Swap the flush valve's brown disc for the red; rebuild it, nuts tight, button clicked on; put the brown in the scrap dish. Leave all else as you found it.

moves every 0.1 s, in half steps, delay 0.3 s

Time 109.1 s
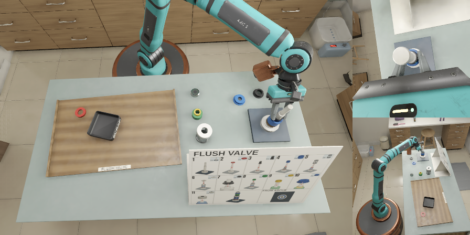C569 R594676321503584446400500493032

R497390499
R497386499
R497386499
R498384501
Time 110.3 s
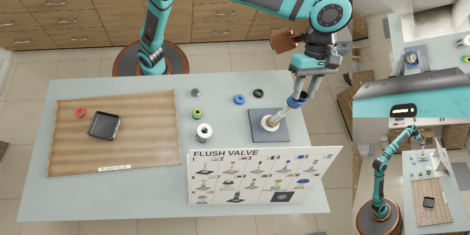C569 R597635325503584446400500493032

R553644596
R546654584
R537662569
R527664552
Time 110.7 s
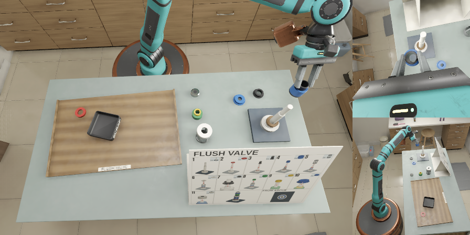C569 R606650341503584445400499494032

R515642533
R507614519
R501576509
R499546505
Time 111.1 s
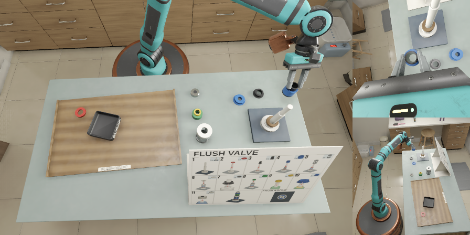C569 R612675352503584445400499493032

R497524502
hold
hold
hold
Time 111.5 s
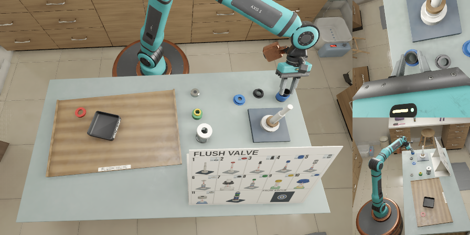C569 R613688353503584446400499493032

R497500499500500500524
hold
hold
hold
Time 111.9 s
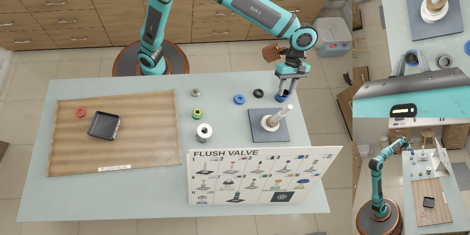C569 R613689353504584446400500493032

R497484502
R497464502
R495440499
R487422494
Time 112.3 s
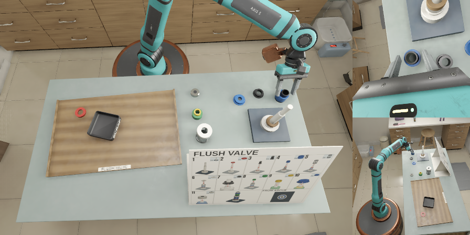C569 R613689353503584446400500493056

R464424475502500499510
R429440447
R400466420504500500500
R387492402
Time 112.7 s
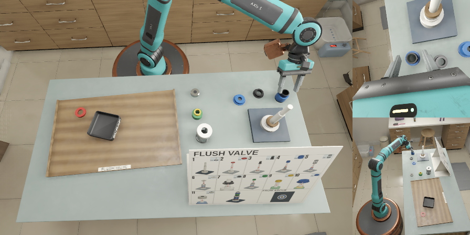C569 R612679352504584446400500493061

R403512405
R437522419
R466522443
R486514469
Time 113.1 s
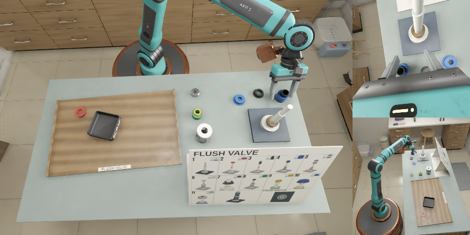C569 R597676339504585448400500493066

R493506485
hold
hold
hold
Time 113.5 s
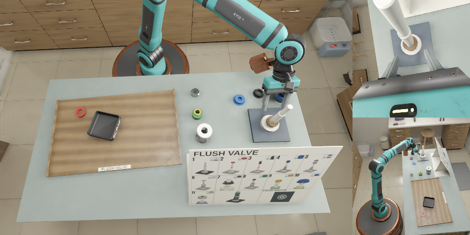C569 R593679332504585448400500493066

R498498501
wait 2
R500506488
R500516472
R502530452
R502538441
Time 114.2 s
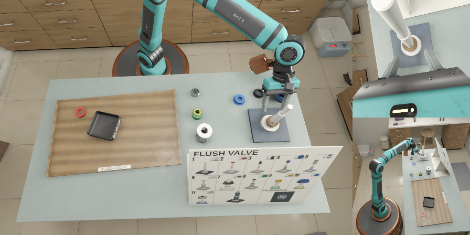C569 R593680332504585448400500493066

R500534446
R501526460
R500512477500500500500
hold
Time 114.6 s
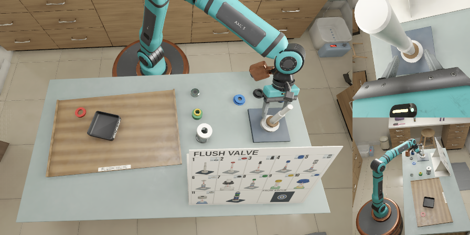C569 R594685324504585448400500493066

hold
R497498499
R497498499500500500469
hold
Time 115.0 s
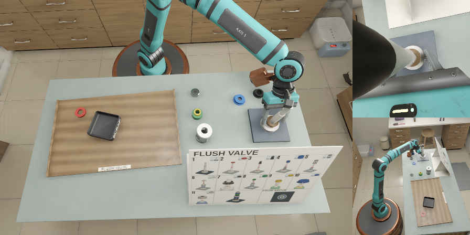C569 R594687321503585448400500493066

hold
hold
hold
hold
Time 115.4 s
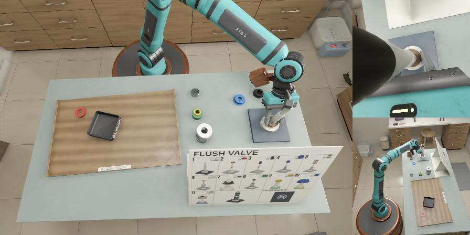C569 R594687321503585448400500493046

R498476501
R498452501
R497422502
R497404502
R498392501
R498386501
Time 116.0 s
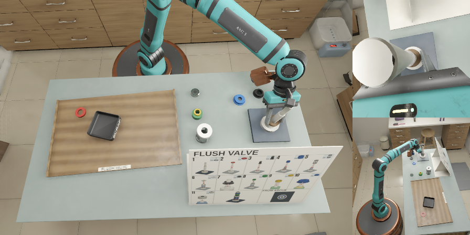C569 R594682321503585448400500493046

R498384501
R498384501
R497384499
R496388500
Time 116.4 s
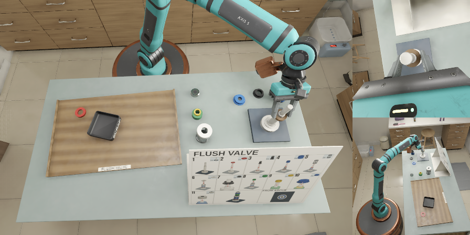C569 R594666321503585448400500493046

R484400500500504500500
R466422502500508500500
R425462503500514500500
R382504506500518500500
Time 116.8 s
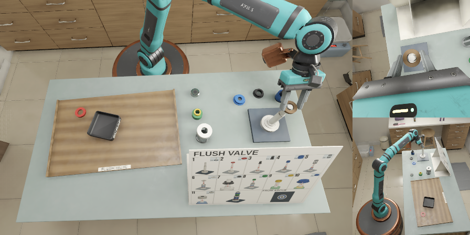C569 R593649321503585448400500493046

R353544507499520498500
R339572508500520500500
R344594508500518500500
R351610508501518502500
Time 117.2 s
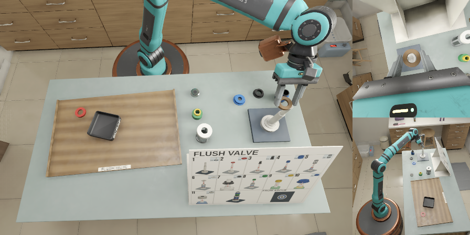C569 R580646321499585448400500501046

R364626507501518502500
R379638508501516502500
R401652506500514500500
R423658507500512500500
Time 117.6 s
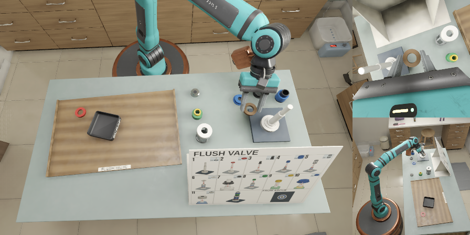C569 R557662322495585448401500511046

R448646506502510499500
R470624504
R486588504
R493554504
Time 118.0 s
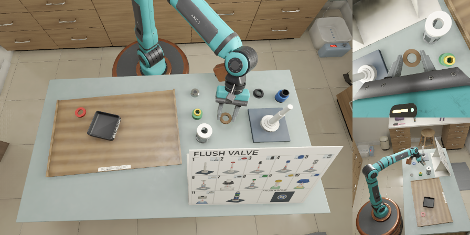C569 R543686322491585448402500518046

R498526504
hold
hold
hold
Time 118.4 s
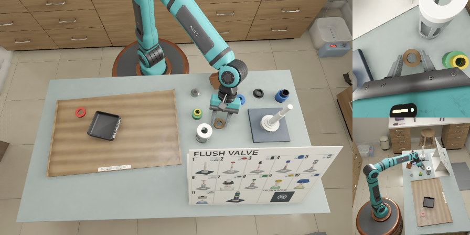C569 R541698323490586449402500519046

hold
hold
R498498501
R498498501500500500520
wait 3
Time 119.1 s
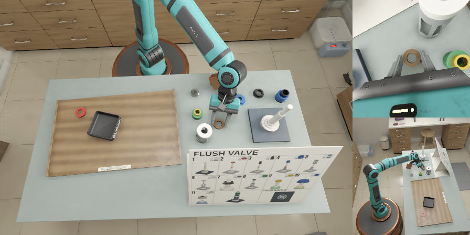C569 R542698323490586449402500519051

R498484501
R498464501
R492444502
R477432505
R444434508
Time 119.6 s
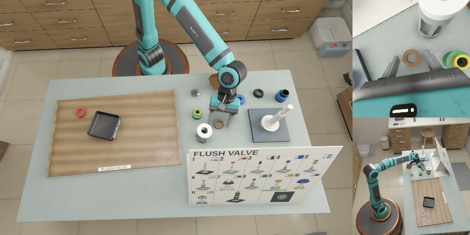C569 R541697323490586449402500519066

R398442510
R361452514
R334462516
R325470519
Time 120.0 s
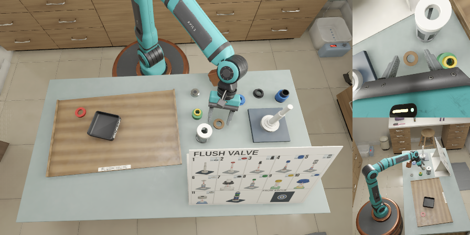C569 R537688323490586449402500519066

R319476518
R318480519498502501500
R318484519499506503500
R316486520499512503500
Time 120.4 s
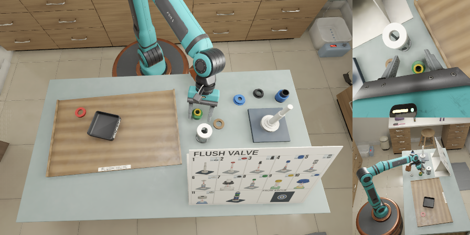C569 R513683325491586449402500519066

R316488520501518502500
R314490521501524502500
R314492521500530500500
R312492522498536501500
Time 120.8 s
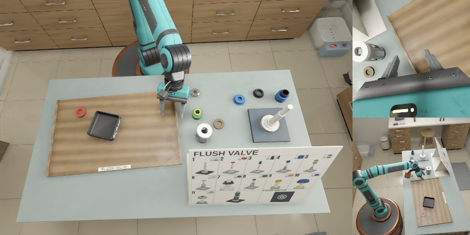C569 R485680327489585449402500521066

R311494520499540503500
R311496523499544503500
R311498523501548502500
R311500523501552502500
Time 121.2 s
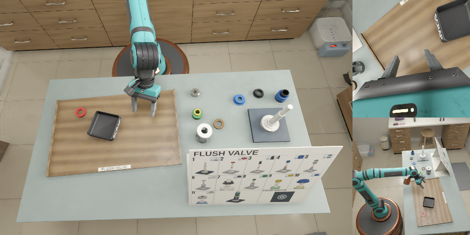C569 R457679330482586451407501536066

R311502523501556502500
R309504524499558503500
R310508526499564503500
R322514526499566503500
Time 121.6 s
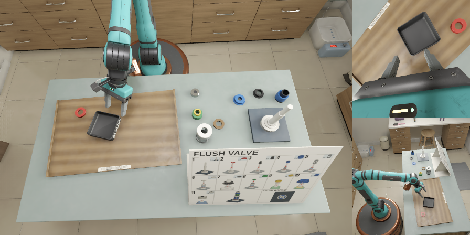C569 R428679333471586457418501557066

R344524524501568502500
R383532519501558502500
R428542513501540502500
R465540507
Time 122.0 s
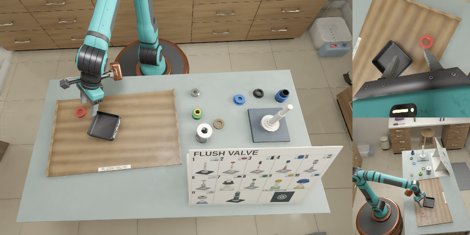C569 R400681337459586469440501580066

hold
hold
R499502503
hold
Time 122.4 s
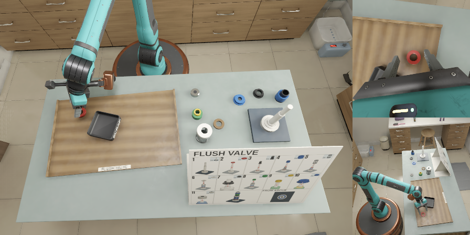C569 R388687338453586479458500591066

hold
hold
hold
hold
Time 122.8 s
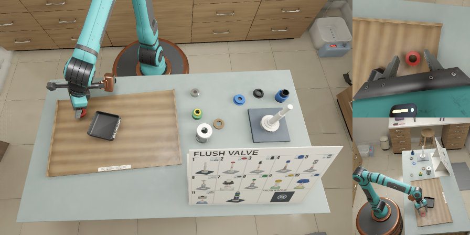C569 R388688338453585479459500591066

hold
R502498503
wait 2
R503516505
R505534504
R504546502
R502544503
R501528502
hold
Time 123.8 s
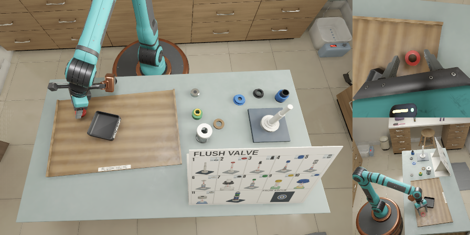C569 R389691339452585479459500591066

hold
hold
R499498503500500500469
hold
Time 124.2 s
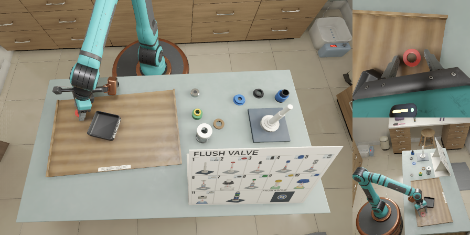C569 R389696339452585479459500591066

hold
hold
hold
hold
